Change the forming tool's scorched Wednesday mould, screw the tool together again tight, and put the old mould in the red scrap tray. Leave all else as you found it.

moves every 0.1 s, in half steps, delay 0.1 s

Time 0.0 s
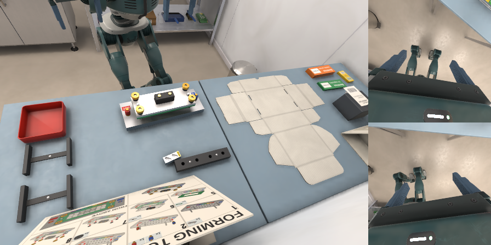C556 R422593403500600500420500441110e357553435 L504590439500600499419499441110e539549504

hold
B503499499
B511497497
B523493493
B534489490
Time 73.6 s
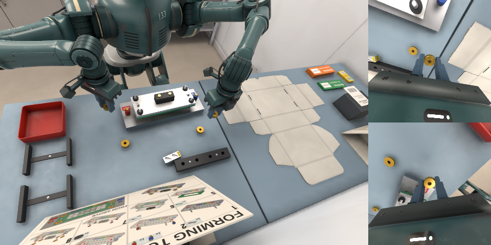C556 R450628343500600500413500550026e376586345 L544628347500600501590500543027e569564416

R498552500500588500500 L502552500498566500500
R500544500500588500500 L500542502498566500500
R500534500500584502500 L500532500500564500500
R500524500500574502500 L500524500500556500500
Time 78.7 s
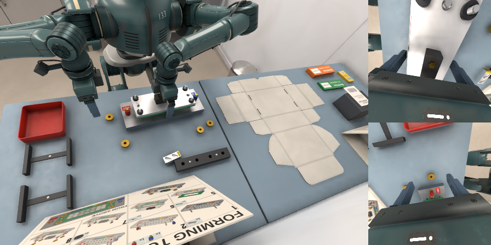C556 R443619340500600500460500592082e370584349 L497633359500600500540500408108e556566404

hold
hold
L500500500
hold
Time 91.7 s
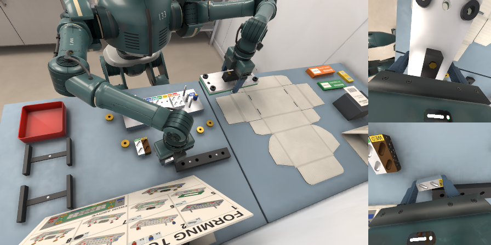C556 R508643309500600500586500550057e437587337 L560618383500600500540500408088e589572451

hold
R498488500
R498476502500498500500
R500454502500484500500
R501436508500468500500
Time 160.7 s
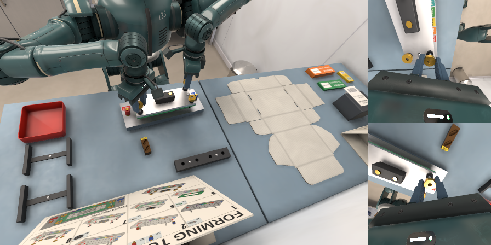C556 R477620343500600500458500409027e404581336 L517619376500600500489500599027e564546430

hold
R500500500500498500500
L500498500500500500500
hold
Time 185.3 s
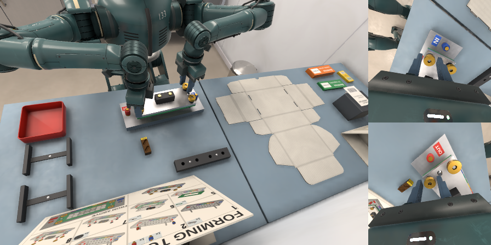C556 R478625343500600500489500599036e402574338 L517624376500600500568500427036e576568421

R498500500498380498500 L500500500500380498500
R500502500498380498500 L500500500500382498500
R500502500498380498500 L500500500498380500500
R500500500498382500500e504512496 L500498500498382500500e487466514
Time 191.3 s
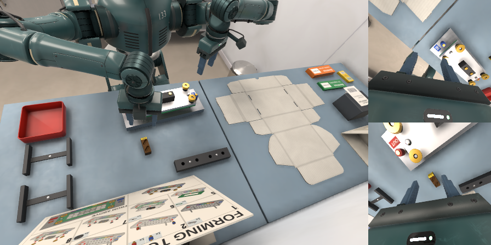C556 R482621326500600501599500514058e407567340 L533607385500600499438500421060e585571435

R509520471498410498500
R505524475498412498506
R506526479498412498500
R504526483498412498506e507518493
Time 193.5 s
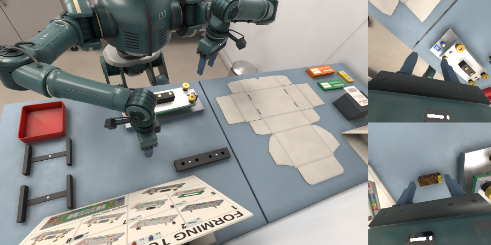C556 R485639317500600500460500591073e411583334 L533607385500600499438500422060e585571435

R500512500
hold
hold
R500498500500500500470
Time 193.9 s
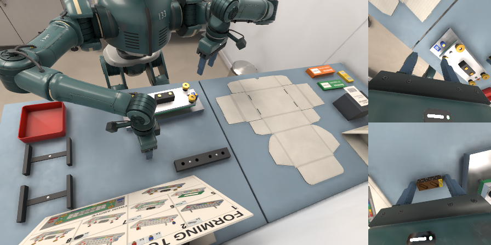C556 R485642317500600500460500592073e411585334 L533607385500600499438500422060e585571435

hold
R500500500
hold
hold
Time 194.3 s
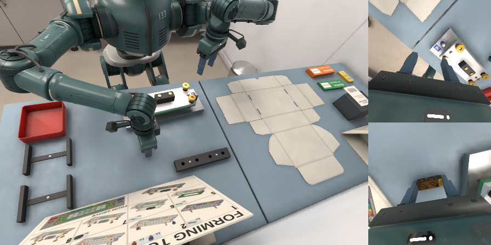C556 R485642317500600500460500592058e411585334 L533607385500600499438500422060e585571435

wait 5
R500502500
hold
hold
R500492500
R500478500
R502454500
R498432500e501466508
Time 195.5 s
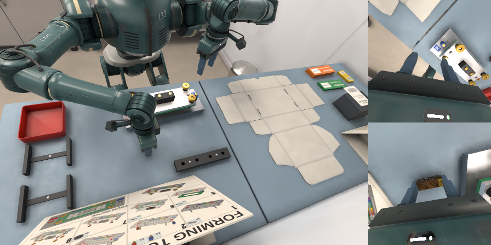C556 R485640317500600500460500592057e411584334 L533607385500600500438500422060e585571435

R488418501500494500500e491460511
R470416505500488500500e477466511
R443438511500484500500e447478512
R417464516500482500500
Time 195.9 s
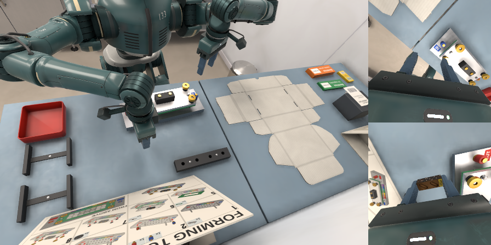C556 R482624318500600500456500590057e409577336 L533607385500600499438500422060e585571435

R399484518500480500500
R389496519500478500500
R385500519500480502500
R386500521500480502500
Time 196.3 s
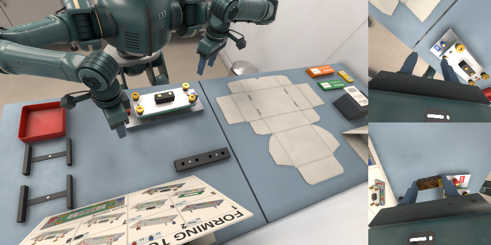C556 R462619321501600500443501582057e389578341 L533607385500600500438500422060e585571435

R386500521500478500500
R386502521500478500500
R385502519500480502500
R387502519500480502500
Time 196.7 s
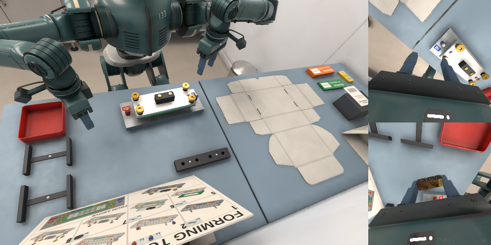C556 R437619326501600500431501572057e367584351 L533607385500600500438500422060e585571435

R387508519500480500500
R391516519500480500500
R405528517500478502500
R425538513500478502500
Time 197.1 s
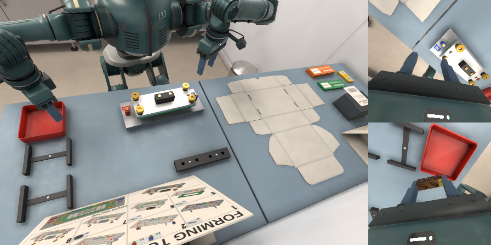C556 R413621330501600500421501561057e352593366 L533607385500600500438500422060e585571435

R451534510500482502500
R472524505500488500500
R488512501498494500500
hold
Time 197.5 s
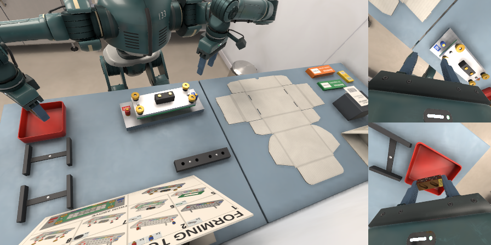C556 R401627332501600500413500550057e346599377 L533607385500600500438500422060e585571435

hold
hold
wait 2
R502498498
hold
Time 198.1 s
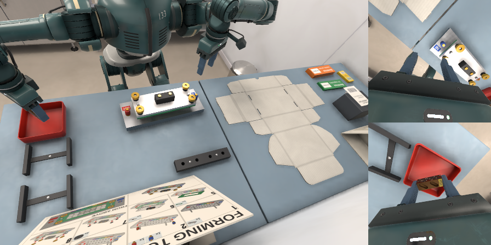C556 R401628332501600500413501549057e345599377 L533607385500600499438500422060e585571435

hold
hold
R498508502502498502500
R496520504
R496536502
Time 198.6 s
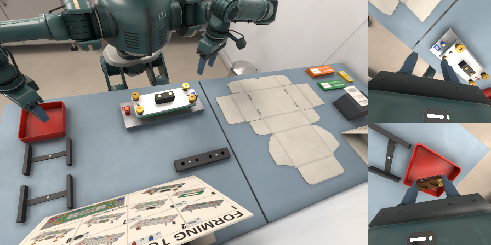C556 R401629332500600501413500549057e345599377 L533607385500600499438500422060e585571435

R498546500e496514517
R500544500e495512511
R500534500e497508508
R500524502
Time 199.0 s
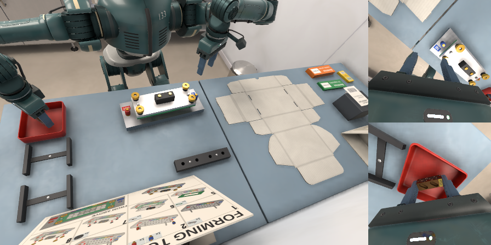C556 R400638332500600501413499548057e344601379 L533607385500600500438500422060e585571435

R500516500
hold
R500504500
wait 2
R500504500500500500510
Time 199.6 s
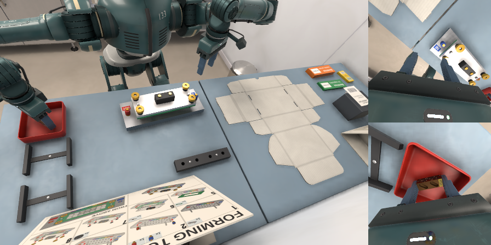C556 R400641332500600501412499548057e344601380 L533607385500600499438500422060e585571435

hold
hold
hold
R500494500
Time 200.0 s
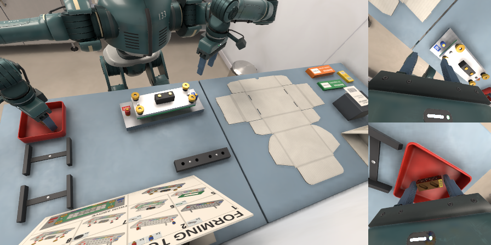C556 R400641332499600501412499548067e344601380 L533607385500600500438500422060e585571435

R500484500
R500466500
R500446500
R498428502500498500503
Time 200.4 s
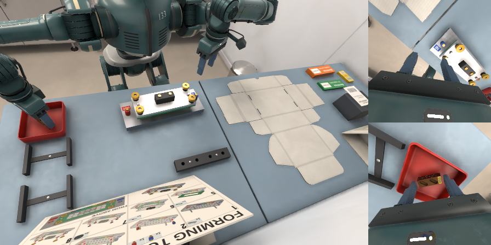C556 R400636332500600501413499548067e344601379 L533607385500600500438500422060e585571435

R495416509
R493428513500500500504
R495456509e502486498 Le500500500
R496478504e500484504
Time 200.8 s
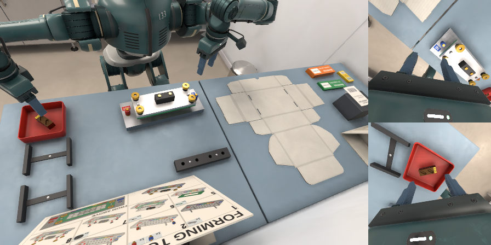C556 R399620334500600500412500548074e346599376 L533607385500600500438500422060e585571435

R496486504e499482506 Le500498500
R496482504e497482506 Le498500500
R496482504e501482508
R498480504498500502500e501480506
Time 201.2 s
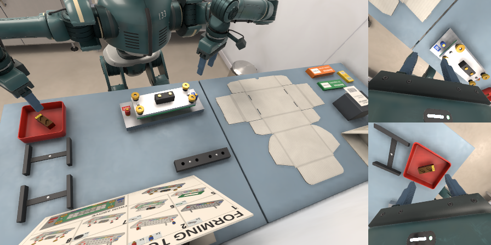C556 R399617335500600501412500548074e345595377 L533607385500600500438500422060e585571435

R498482504e499482508
R498484504500500500505e501482506
R498482504e501480506
R498480504e501478506
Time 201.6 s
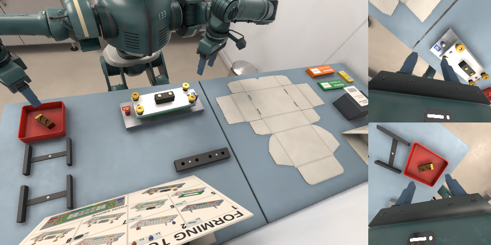C556 R398614336500600501412499548079e345591378 L533607385500600500438500422060e585571435

R498486504e500486504
R500494502e500494502
Re500500500
hold
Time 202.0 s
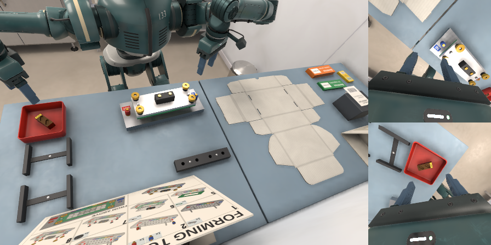C556 R398611337500600501412500548079e345588379 L533607385500600499438500422060e585571435

hold
hold
hold
hold
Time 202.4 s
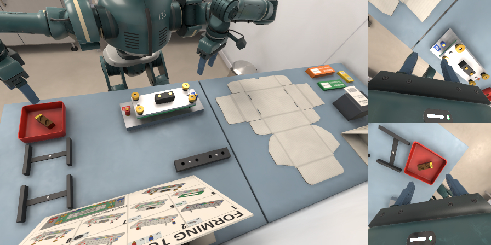C556 R398611337500600501412500548079e345589379 L533607385500600500438500422060e585571435

hold
hold
hold
hold
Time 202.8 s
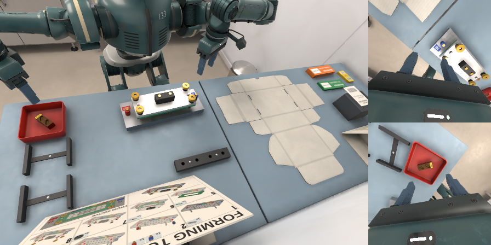C556 R398611337500600501412500548079e345589379 L533607385500600499438500422060e585571435

done
